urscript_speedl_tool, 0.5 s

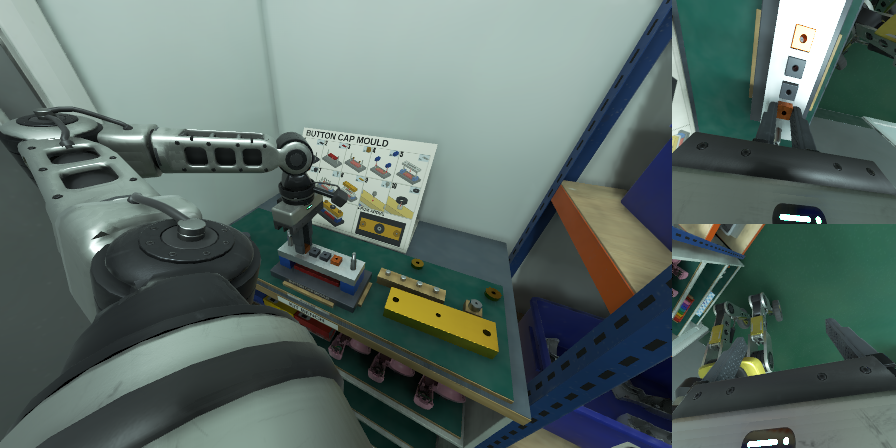R 294 199 -257, 0 100 0, 53 0 -85, 110. L -73 333 391, 0 100 1, -46 1 -89, 19. Base. Head 58 35. Camera 1251, 0 58 82, 100 0 0

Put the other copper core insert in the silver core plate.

speedl(in_tool([0.000, 0.000, 0.000, 0.00, 0.00, 0.00]), a=5) # right
rq_move(0) # right
speedl(in_tool([0.000, 0.000, -0.011, 0.00, 0.00, 0.00]), a=5) # left
rq_move(255) # left
set_base([0.000, 0.000, 0.000])
set_head([0.00, 0.00])
